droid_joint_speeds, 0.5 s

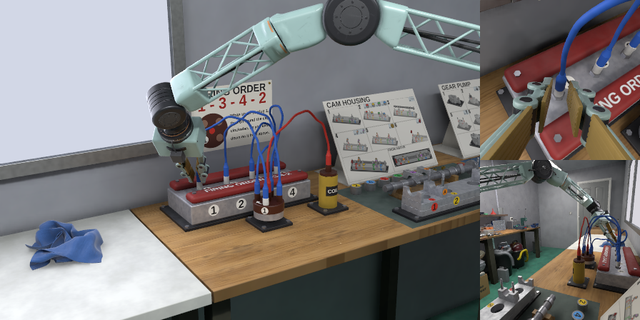R joints 38 69 51 -46 69 113, 716 -820 135, -43 -52 -74, -76 65 0, 24. Torso joints 221. Camera 1347 615 653, -46 -84 -29, -87 48 -3

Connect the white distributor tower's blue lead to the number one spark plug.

[-0.11, -0.09, -0.06, 0.07, 0.17, -0.04, 0.86, 0.000]
